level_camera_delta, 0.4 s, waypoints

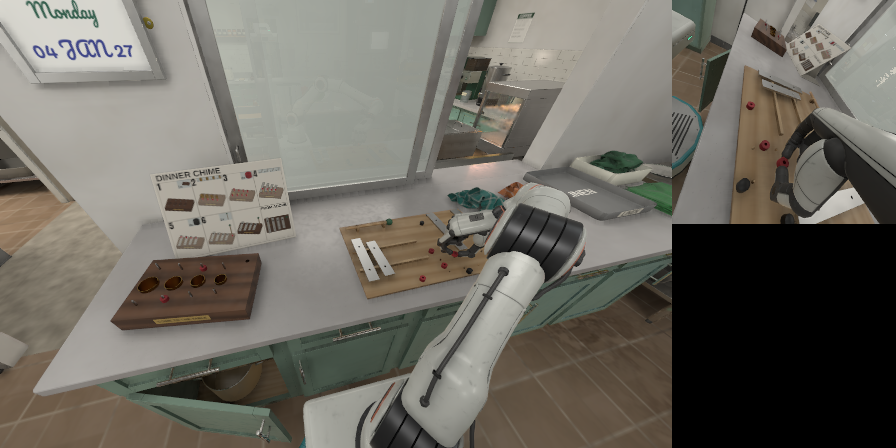R 426 607 560, -4 100 1, -96 -5 28, 5, tips 25 46 154, 26 82 156, 9 63 92, -14 59 82, -31 58 74. Base. Camera 1563, 0 64 77, 100 0 0

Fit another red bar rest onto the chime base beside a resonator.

R413454493500501500496t500502499i500497499m500500501r500501501l501499501 B500500500
